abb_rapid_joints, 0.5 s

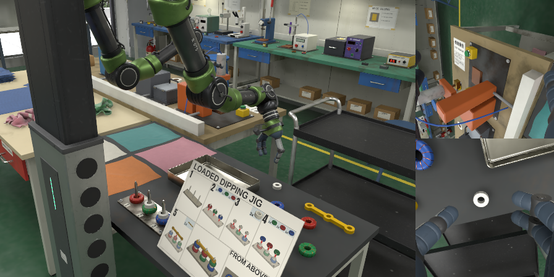R joints -8 23 58 -37 -94 -72, 578 -220 156, -1 2 -100, 16 99 1, 57, tips 0 -38 146, 12 37 146, -12 36 146. L joints -3 14 101 0 -107 3, 656 201 357, 74 0 -67, -67 -1 -74, 126, tips 0 75 145, 12 -74 147, -12 -74 147. Torso joints 841. Base. Camera -507 -1023 814, 63 67 -41, 73 -68 2
T_ROB_R: MoveAbsJ [-7.5,22.8,58.2,-37.2,-93.7,-71.6], vmax, fine, tool0;
T_ROB_R: g_MoveTo 57.3;
T_ROB_R: Set_thumb [0.0,-37.9,145.8];
T_ROB_R: Set_index [11.5,36.7,146.4];
T_ROB_R: Set_middle [-11.5,36.4,146.3];
T_ROB_L: MoveAbsJ [-2.5,14.1,101.1,-0.2,-107.0,2.7], vmax, fine, tool0;
T_ROB_L: g_MoveTo 126.1;
T_ROB_L: Set_thumb [0.0,75.2,145.4];
T_ROB_L: Set_index [11.5,-74.1,146.5];
T_ROB_L: Set_middle [-11.5,-74.1,146.5];
Set_torso [840.9];
Set_base [0.0,0.0,0.0];

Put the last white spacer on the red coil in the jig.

T_ROB_R: MoveAbsJ [-5.4,29.5,49.3,-39.6,-86.3,-76.9], vmax, fine, tool0;
T_ROB_R: g_MoveTo 57.1;
T_ROB_R: Set_thumb [0.0,-37.8,145.8];
T_ROB_R: Set_index [11.5,36.4,146.4];
T_ROB_R: Set_middle [-11.5,36.6,146.3];
T_ROB_L: MoveAbsJ [-2.5,14.1,101.3,-0.2,-107.1,2.7], vmax, fine, tool0;
Set_base [0.1,0.0,0.0];
